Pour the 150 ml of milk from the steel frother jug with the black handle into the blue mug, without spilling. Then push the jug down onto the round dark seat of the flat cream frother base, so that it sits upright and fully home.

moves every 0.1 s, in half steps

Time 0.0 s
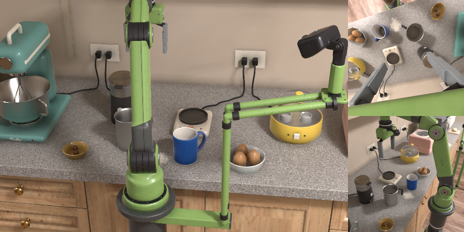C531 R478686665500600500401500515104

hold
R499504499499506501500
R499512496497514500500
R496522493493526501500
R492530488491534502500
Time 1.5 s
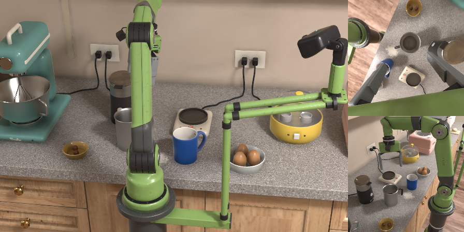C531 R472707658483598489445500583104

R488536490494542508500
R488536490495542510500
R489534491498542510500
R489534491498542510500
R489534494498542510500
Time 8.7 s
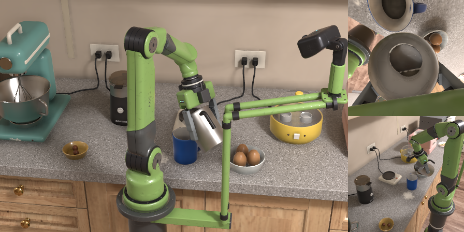C531 R522733617525593472574500567088

R500498500
hold
hold
hold
hold
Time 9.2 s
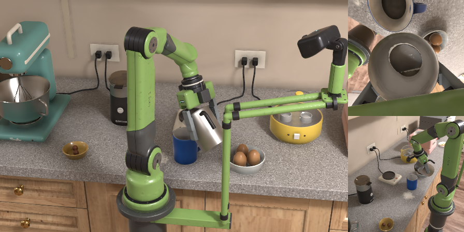C531 R522733616525593472574500567088

hold
hold
hold
hold
hold
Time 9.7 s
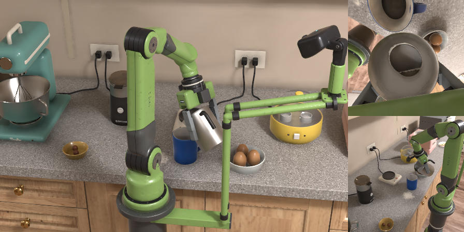C531 R522733616525593472574500567088

R500500500496500496500
R499504501490500492500
R500508503485498487500
R500510503482498486500
R497508503482500486500
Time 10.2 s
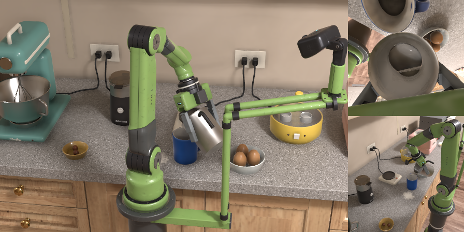C531 R522735617533587464574501568088

R497504503486500488500
R498500504489500488500
R500498503489500491500
R499496501490500492500
R499496501492500494500
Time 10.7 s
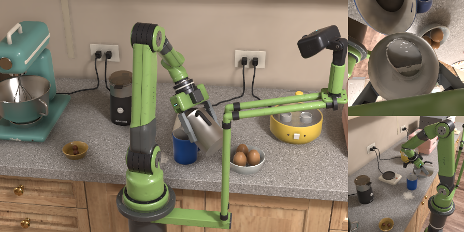C531 R522735617539581456574501567088

R499496501493500493500
R499496501493500493500
R499496501492500494500
R500498500493500495500
R500496500493500495500
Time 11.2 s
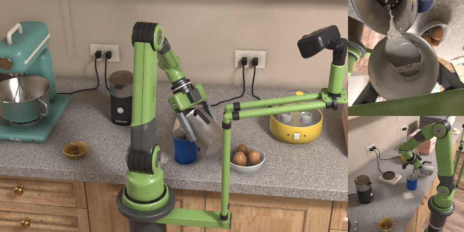C531 R522735618543576452574501567088

R499496501495500494500
R499494501495500494500
R499496501495500494500
R499496501493500495500
R499496501493500495500
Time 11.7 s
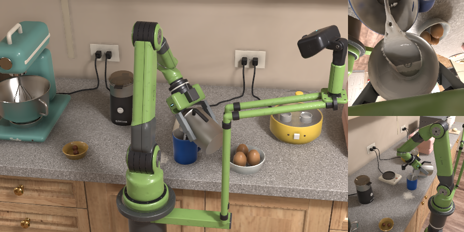C531 R521734618546572448574501567088

R500494500495500494500
R500494500495500494500
R499496501493500495500
R499496501493500495500
R499494501495500494500
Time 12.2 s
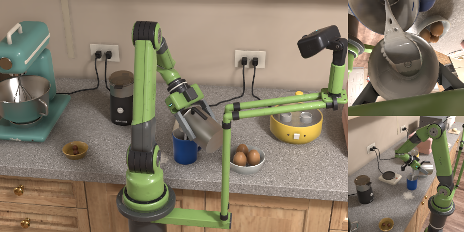C531 R521733618549568445574501567088

R499494501495500494500
R499494501492500494500
R499494501492500494500
R499494501493500493500
R497494503493500493500
